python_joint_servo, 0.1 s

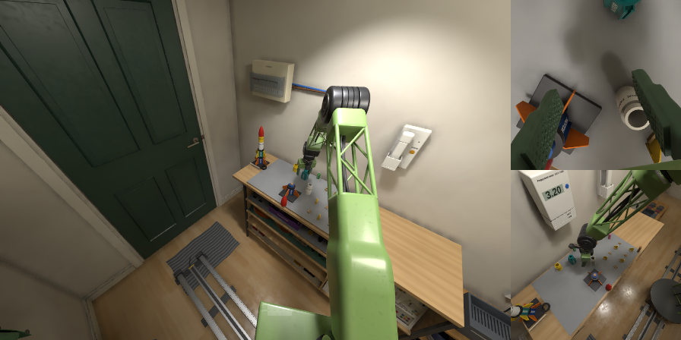R joints -3 55 90 3 22 -15, 1000 46 146, 21 3 -98, 25 -97 3, 69. Torso joints 819. Base. Camera 25 211 931, 76 14 -63, 18 -98 0
arm.servo_j([-0.044, 0.961, 1.579, 0.047, 0.390, -0.255])
arm.gripper.move(0.069)
torso.move(0.819)
base.move(0.000, 0.000, 0.000)

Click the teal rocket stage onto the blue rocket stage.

arm.servo_j([-0.008, 0.994, 1.539, 0.119, 0.307, -0.268])
